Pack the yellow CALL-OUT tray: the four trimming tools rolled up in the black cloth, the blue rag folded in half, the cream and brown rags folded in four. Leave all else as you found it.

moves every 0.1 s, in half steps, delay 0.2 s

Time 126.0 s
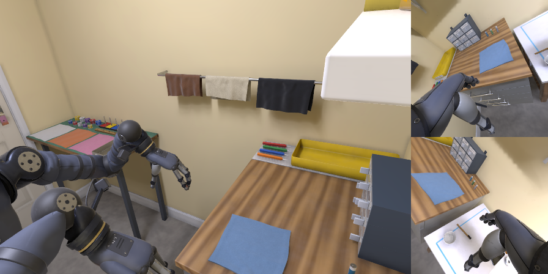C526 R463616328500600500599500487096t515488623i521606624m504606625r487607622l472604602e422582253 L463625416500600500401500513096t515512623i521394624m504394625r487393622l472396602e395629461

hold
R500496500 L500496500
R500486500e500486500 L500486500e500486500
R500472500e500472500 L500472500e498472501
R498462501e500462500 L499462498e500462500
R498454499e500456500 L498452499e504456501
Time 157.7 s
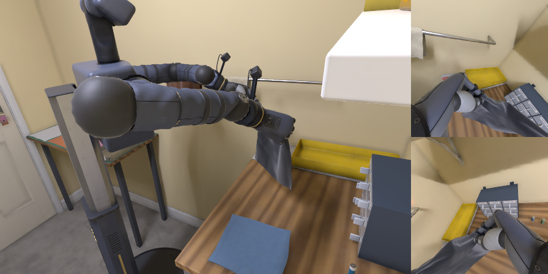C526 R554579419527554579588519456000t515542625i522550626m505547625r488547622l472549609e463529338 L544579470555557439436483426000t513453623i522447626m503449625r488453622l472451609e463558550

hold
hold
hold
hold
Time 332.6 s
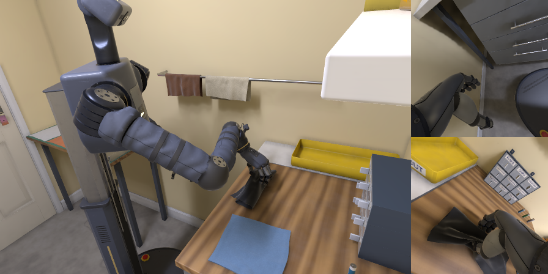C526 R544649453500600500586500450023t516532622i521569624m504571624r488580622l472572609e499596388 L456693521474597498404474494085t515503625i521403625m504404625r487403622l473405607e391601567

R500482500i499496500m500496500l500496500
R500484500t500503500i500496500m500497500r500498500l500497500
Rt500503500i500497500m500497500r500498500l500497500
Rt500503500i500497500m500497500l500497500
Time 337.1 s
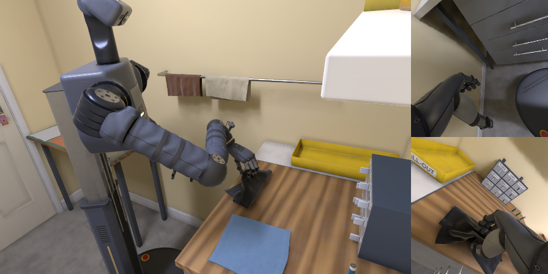C526 R533647460509599495586490450033t515523625i521571626m504571625r487571622l472573609e499598395 L456693521474597498404474494085t515503625i521403625m504404625r487403622l473405607e391601567

R480512511i500503500m500503500
R482514511t500495500i500504500m500504500r500504500l500504500
R482514511i500503500m500503500
R484506508t501495500i500505500m500505500r500504500l500505500
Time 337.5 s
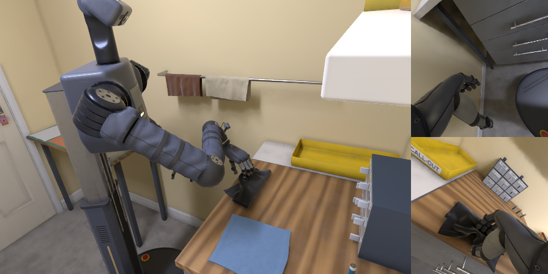C526 R529649462509599495586490450042t515518625i521576626m504576625r487577622l472578610e497601397 L456693521474597498404474494085t515503625i521403625m504404625r487403622l473405607e391601567

R486494508
R487480507t500495500i500505500m500505500r500505500l500505500
R491468504t500496500e512484505
R496460501t500495500i500504500m500504500r500505500l500504500e528462503
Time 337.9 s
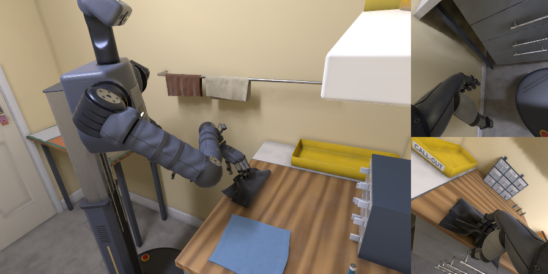C526 R525650464509599495586490450053t515513625i521581626m504581625r487581622l472584610e496602399 L456693521474597498404474494085t515503625i521403625m504404625r487403622l473405607e391601567

R502462499m500503500e537448501
R504476499e525462500
hold
hold
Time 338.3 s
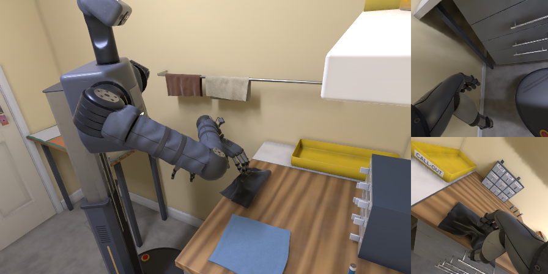C526 R524643465509599495586489450063t515508625i521585626m504585625r487586622l472589609e501595400 L456693521474597498404474494085t515503625i521403625m504404625r487403622l473405607e391601567

hold
R496504499509498504500t500499500i500501500m500501500r500501500l500501500
R493508498517498510500t500498500i500502500m500502500r500502500
R491510496522498513500
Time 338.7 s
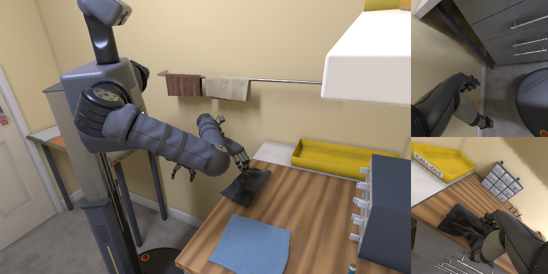C526 R524642465509599495586490450064t515507625i521586626m504586625r487587622l472589609e502594400 L456693521474597498404474494085t515503625i521403625m504404625r487403622l473405607e391601567

R491510496522498513500i500502500m500502500r500502500l500502499
R491510496521500511500t500499500
R491510496520500511500
R495514497512498507500
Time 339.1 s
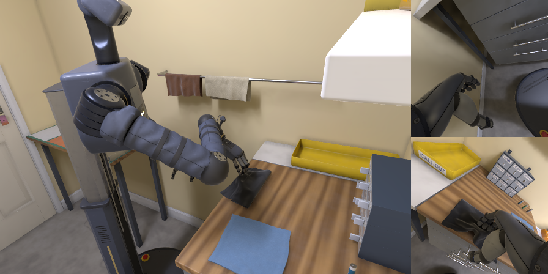C526 R522644465500600510587504451067t515506625i521588626m504588625r487589622l472589609e500596392 L456693521474597498404474494085t515503625i521403625m504404625r487403622l473405607e391601567

R499516498
R503518497
R506514498e501498498
R509508496
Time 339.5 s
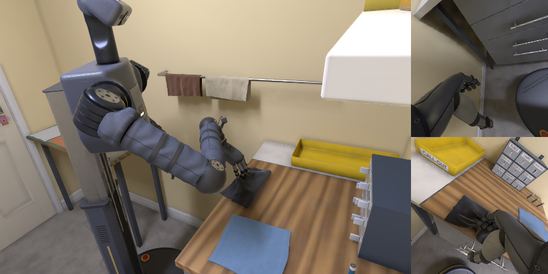C526 R521647465495598519587514452069t515505625i522588626m504589625r487589622l473587610e497599387 L456693521474597498404474494085t515503625i521403625m504404625r487403622l473405607e391601567

R514504492
R516502490
R516500490
R516500490
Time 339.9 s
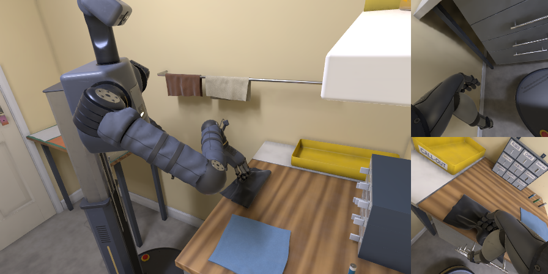C526 R523649464495598519587513452069t515505625i522588626m504589625r487589622l473587610e498598386 L456693521474597498404474494085t515503625i521403625m504404625r487403622l473405607e391601567

R518500489
R518500489
R518500489
R518500489
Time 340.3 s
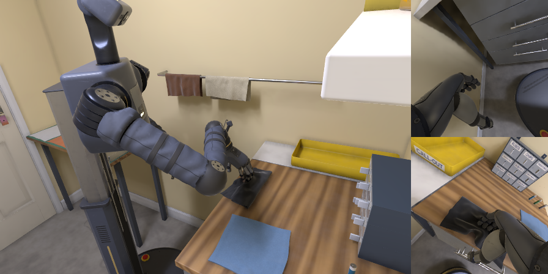C526 R526649462495598519587514452069t515505625i522588626m504589625r487589622l473587610e498598384 L456693521474597498404474494085t515503625i521403625m504404625r487403622l473405607e391601567

R518500489
R518500489
R516500490
R516500490
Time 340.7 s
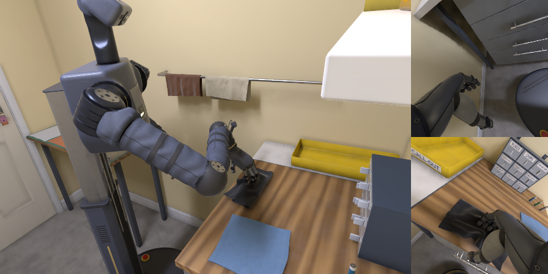C526 R530649459495598519587514452069t515505625i522588626m504589625r487589622l473587610e498597382 L456693521474597498404474494085t515503625i521403625m504404625r487403622l473405607e391601567

R518500489
R518500489
R518500489e505490495
R518500491e507488494
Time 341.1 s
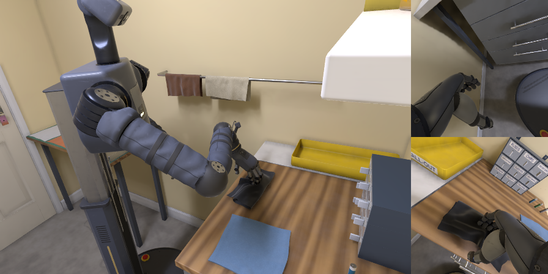C526 R534649457495598519587513452069t515505625i522588626m504589625r487589622l473587610e498596381 L456693521474597498404474494085t515503625i521403625m504404625r487403622l473405607e391601567

R518500489
R516500490
R516500490
hold
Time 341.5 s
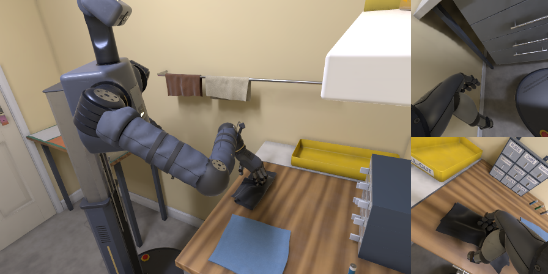C526 R538649455495598519587513452069t515505625i522588626m504589625r487589622l473587610e499594379 L456693521474597498404474494085t515503625i521403625m504404625r487403622l473405607e391601567

hold
R500500500
hold
hold
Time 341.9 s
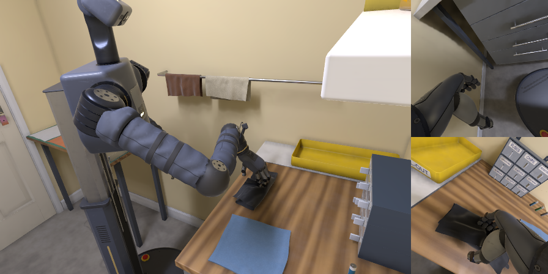C526 R540649453495598519587513452069t515505625i522588626m504589625r487589622l473587610e499593378 L456693521474597498404474494085t515503625i521403625m504404625r487403622l473405607e391601567

R501498504489502499500i499501500r500498500l499502499
R501496510481502497500t500504500i499498500m500499500r500494500l499498500
R500496515479500497500t500502500m500497500r500498500l499502499
R499498513478500495500t500503500i500499500m500499500r500497500l500500499
R496500509481502492500t500502500i500498500m500497500l500504499
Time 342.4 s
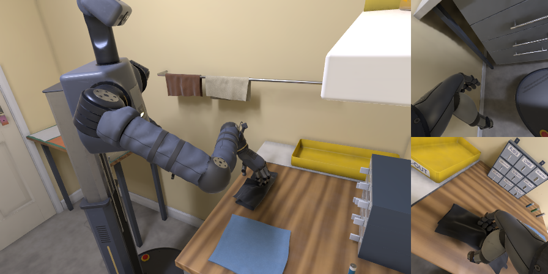C526 R541649454496599512586509451068t515506625i521588626m504589625r487587622l473585610e501593383 L456693521474597498404474494085t515503625i521403625m504404625r487403622l473405607e391601567

R493502506487502489500i500499500m500499500r500496500l499500499
R493502504492500486500t500507500i500496500m500498500
R491502504492498486500t500504500i500496500m500495500r500495500l499500499
R491502504492500486500t500504500i500496500l500498499
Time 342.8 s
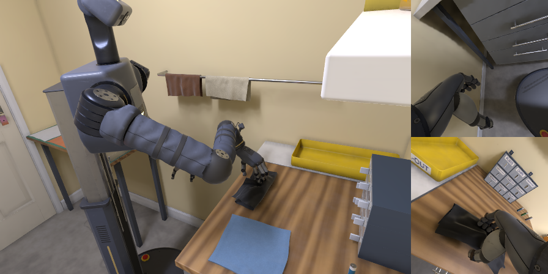C526 R540649456502600498586497449062t515509625i521586626m504586625r487584622l473585610e502593390 L456693521474597498404474494085t515503625i521403625m504404625r487403622l473405607e391601567

R491502504493500487500t500504500i500496500m500495500r500496500l500497499
R493504504493500489500i500496500m500495500l500496500
R495506503493500489500t500504500i500495500m500495500r500496500l500495500
R497506503495500489500t500504500i500495500m500495500
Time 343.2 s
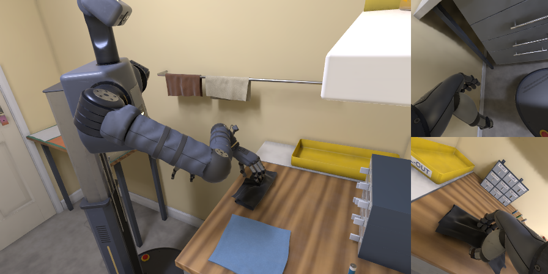C526 R539649457513599493585485450052t515514625i521581626m504581625r487579622l473582609e502594393 L456693521474597498404474494085t515503625i521403625m504404625r487403622l473405607e391601567

R496506501496500493500t500502500i500498500m500499500r500495500l500495500
R499508498503500505500t500507498i500496499m500498499r500495500l500495500e503496497
R503508497508500516500t500505500i500494500m500495500r500495500l500495500
R507504496507500513500
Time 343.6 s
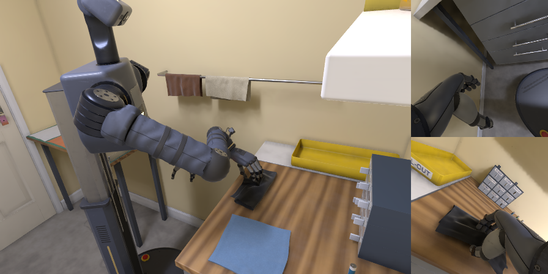C526 R538650457520597489584477451042t515519625i521576626m504575625r487574622l473576609e501595396 L456693521474597498404474494085t515503625i521403625m504404625r487403622l473405607e391601567

R505502497503500503500t500502500i501496500m500496500r500496500l500496500
R503500497t499504500i501496500m500495500
R505498497500500500500t500504499i500497499m500499499r500496500l500496500
R507498496503500505500t500509498i500494499m500498499r500496500l500496500
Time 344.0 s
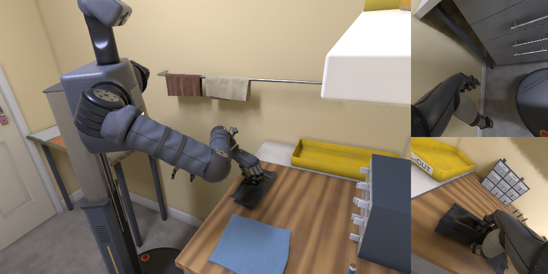C526 R539652457512599493585486450031t516524624i521570626m504570625r487569622l472571609e501594394 L456693521474597498404474494085t515503625i521403625m504404625r487403622l473405607e391601567

R507496496507500511500t501514497i499492498m500497499r500496500l500496500
R507496496508500514500
R507496496508500516500i500496499m500497500r500498500l500498500
R507496496511500518500t500504499i500497500m500497500r500497500l500497500
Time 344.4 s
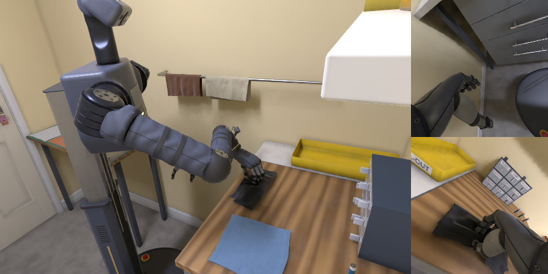C526 R540651456508600495586490450017t516533622i521563624m504567624r487564622l472566609e502594392 L456693521474597498404474494085t515503625i521403625m504404625r487403622l473405607e391601567

R507496494510500516500i500497500m500497500
R505496495507500513500t500502500i500497500m500497500r500497500l500497500
R505496497504500509500t500502500i500497500m500497500
R505496497t500503500m500497500r500497500l500497500
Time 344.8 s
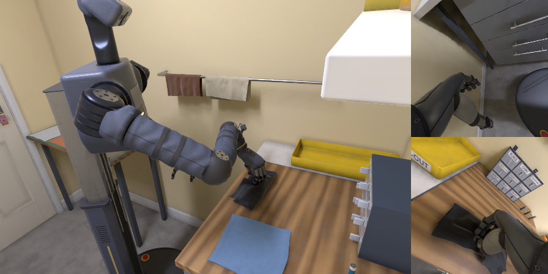C526 R541651455496600502586505450004t516541621i521558624m504563624r487560622l472562609e502593388 L456693521474597498404474494085t515503625i521403625m504404625r487403622l473405607e391601567

Rt500504499i500497499
R502498499499500496500t500504499i500496499m500497500r500497500l500497500
R502498499498500494500t500504499
Rr500498500l500498500
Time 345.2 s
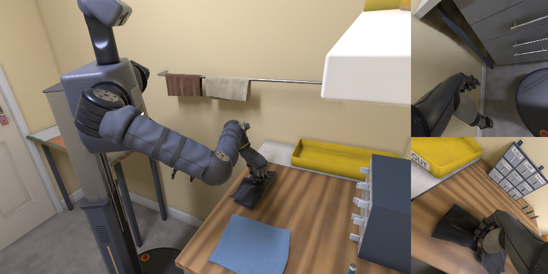C526 R542650455492600504586509450000t516543621i521556624m504560624r487557622l472559609e502592387 L456693521474597498404474494085t515503625i521403625m504404625r487403622l473405607e391601567

Rt500505499i500495499m500498500r500498500l500498500
Rt500505498
R500498500t500506498i500494498r500498499l500498500
R501494498i499494498m500498499
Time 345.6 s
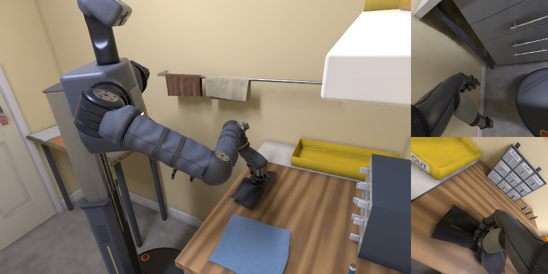C526 R542650455494600504586507450000t516543622i521556625m504557624r487554622l472556609e502592388 L456693521474597498404474494085t515503625i521403625m504404625r487403622l473405607e391601567

R503488497
R503484497t501506498r500499500
R503484497m500499500
R503484497l500499500
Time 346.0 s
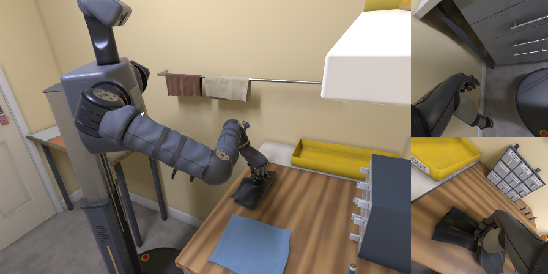C526 R543648454494600504586507450000t515543622i521556625m504555624r487553621l472555609e502592387 L456693521474597498404474494085t515503625i521403625m504404625r487403622l473405607e391601567

R504486499t501507498i500493498
R504492499
Rr500499500
Rt501508497i500493497m500498499l500499500
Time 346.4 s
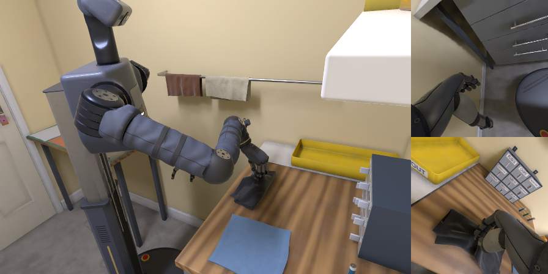C526 R543645454494600504586507450000t515543622i521555625m504555624r487552621l472554609e503590387 L456693521474597498404474494085t515503625i521403625m504404625r487403622l473405607e391601567

hold
R500498500m500498500
R509490494502500501500i499493498e504488491
R517482487507500504500
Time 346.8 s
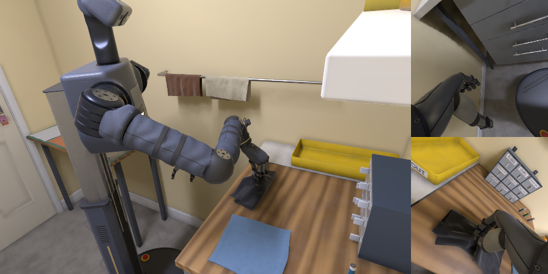C526 R543645454494600504586507450000t515544622i522555625m504555624r487551621l472553609e503590387 L456693521474597498404474494085t515503625i521403625m504404625r487403622l473405607e391601567

R523482484509500504500r500499500
R525486483509500504500m500498499l500499500
R527488483510500506500i499493497
R527490483510498506500
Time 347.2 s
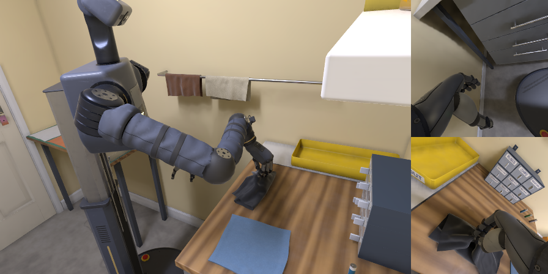C526 R547642452492599509586511450000t515544622i521554625m504554624r487551621l472553609e503588383 L456693521474597498404474494085t515503625i521403625m504404625r487403622l473405607e391601567

R527492483510498506500
R528496482512500505500
R528498482512500505500
R526500481510498508500
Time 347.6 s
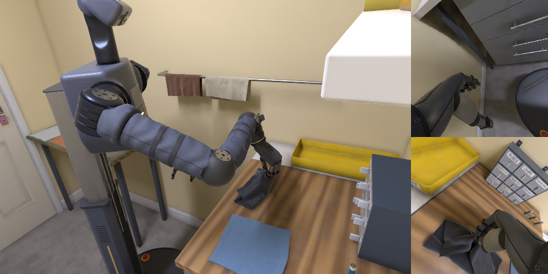C526 R553640448487598516586519452000t515544622i521555625m504554624r487550621l472552609e503587379 L456693521474597498404474494085t515503625i521403625m504404625r487403622l473405607e391601567

R527504483510498508500
R527508483512500507500
R527512483512500505500
R527514483510498506500
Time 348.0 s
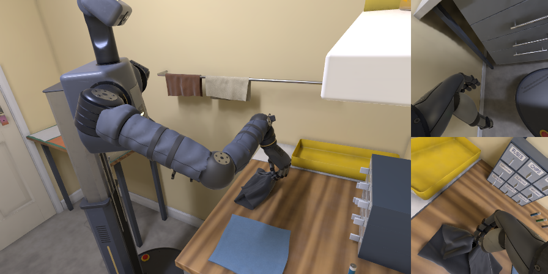C526 R559640445482595524585528455000t515544622i521555625m504554624r487550621l472552609e502586376 L456693521474597498404474494085t515503625i521403625m504404625r487403622l473405607e391601567

R525516483512498507500
R523518486512498507500
R521522486512498507500e499500498
R520522489512498507500
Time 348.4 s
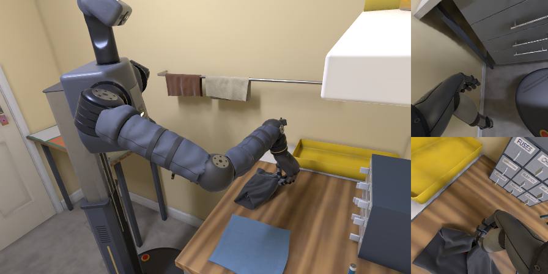C526 R564643441476592532583536459000t515544622i521555625m504554624r487550621l472552609e502587374 L456693521474597498404474494085t515503625i521403625m504404625r487403622l473405607e391601567

R517524487508498506500
R516526490506498507500
R514528492506498509500
R511526493506498507500
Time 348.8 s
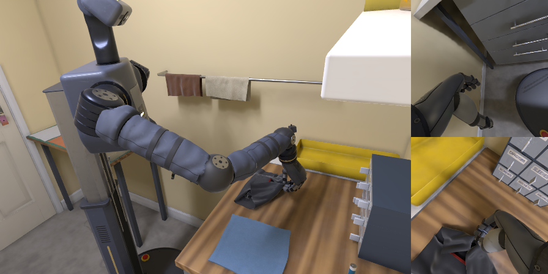C526 R568648439470587538582544463000t514544622i521554625m504554624r487550621l472552609e502588375 L456693521474597498404474494085t515503625i521403625m504404625r487403622l473405607e391601567

R505516497
hold
R500500500500500500500
hold
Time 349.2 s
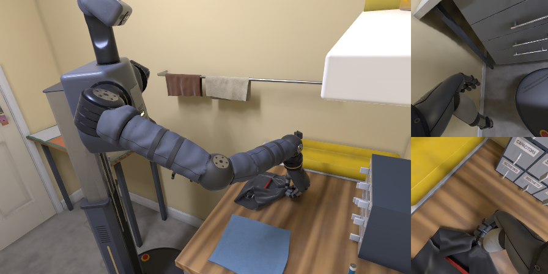C526 R570653438466585541580549466000t514544622i521554625m504554624r487550621l472552609e502589378 L456693521474597498404474494085t515503625i521403625m504404625r487403622l473405607e391601567

R500500500
hold
hold
R504506499492502494500
R506510498482504488500
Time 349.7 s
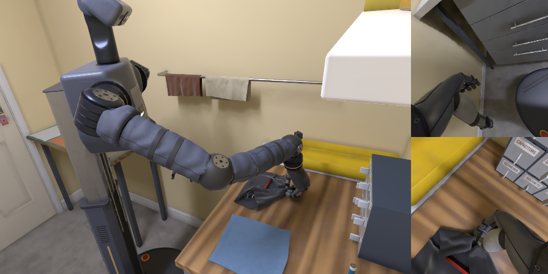C526 R570653438466585541580549466000t514544622i521554625m504554624r487550621l472552609e502589378 L456693521474597498404474494085t515503625i521403625m504404625r487403622l473405607e391601567

R504508499480504487500t502504499i500495499m500499500r500502500l500502500
R504504499482504486500t501496501i500501500m500504501r500507501l499506500
R506500498489502490500t500489502i500506500m500507501r501508500l502507500
R505498497m500505501r500507500l500506500
